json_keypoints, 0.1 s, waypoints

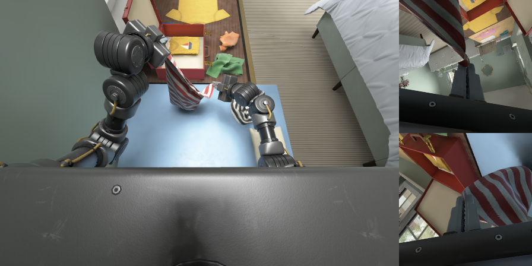R 645 -75 990, 68 52 -52, -69 20 -70, 2. L 574 113 1275, 85 -23 -48, 48 72 49, 2. Base. Head 0 66. Camera 109 0 1618, 41 0 -91, 0 -100 0
{"right": {"points": [564.0, -136.8, 1052.3, 653.0, -77.1, 997.2, 637.9, -72.7, 981.9]}, "left": {"points": [473.0, 141.1, 1332.7, 579.6, 120.9, 1280.4, 569.3, 105.2, 1269.7]}, "base": [0.0, 0.0, 0.000], "head": [-0.002, 1.153]}

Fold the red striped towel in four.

{"right": {"points": [563.8, -152.8, 1095.5, 661.9, -108.5, 1041.3, 649.9, -105.8, 1025.6]}, "left": {"points": [478.4, 155.7, 1313.9, 585.6, 137.7, 1262.1, 575.6, 125.6, 1249.7]}, "base": [-0.1, 0.0, 0.000], "head": [-0.016, 1.152]}
